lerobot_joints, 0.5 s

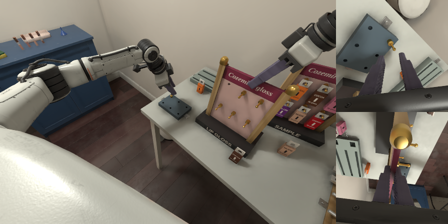R joints 96 21 -83 68 102 -78 -25, 592 -26 271, 13 40 -91, -95 30 0, 9. L joints 64 45 -66 78 68 -63 -28, 642 277 87, 43 -17 -89, 79 55 27, 32. Torso joints 391. Base. Head 28 49. Camera 139 36 557, 58 31 -75, 47 -88 0
{"right_j1.pos": 96.1, "right_j2.pos": 21.0, "right_j3.pos": -83.0, "right_j4.pos": 67.9, "right_j5.pos": 102.4, "right_j6.pos": -77.8, "right_j7.pos": -25.1, "right_grip.pos": 7, "left_j1.pos": 63.7, "left_j2.pos": 45.5, "left_j3.pos": -66.3, "left_j4.pos": 78.1, "left_j5.pos": 68.0, "left_j6.pos": -63.1, "left_j7.pos": -28.4, "left_grip.pos": 25, "t1.pos": 391.2, "forward.pos": 0.0, "left.pos": 0.0, "turn_left.pos": 0.0, "pan.pos": 28.0, "tilt.pos": 48.9}

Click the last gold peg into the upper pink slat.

{"right_j1.pos": 96.1, "right_j2.pos": 21.0, "right_j3.pos": -83.0, "right_j4.pos": 67.9, "right_j5.pos": 102.4, "right_j6.pos": -77.9, "right_j7.pos": -25.1, "right_grip.pos": 0, "left_j1.pos": 68.8, "left_j2.pos": 29.3, "left_j3.pos": -65.7, "left_j4.pos": 44.0, "left_j5.pos": 76.4, "left_j6.pos": -73.6, "left_j7.pos": -37.3, "left_grip.pos": 25, "t1.pos": 391.2, "forward.pos": 0.2, "left.pos": -0.1, "turn_left.pos": 0.0, "pan.pos": 27.9, "tilt.pos": 48.9}
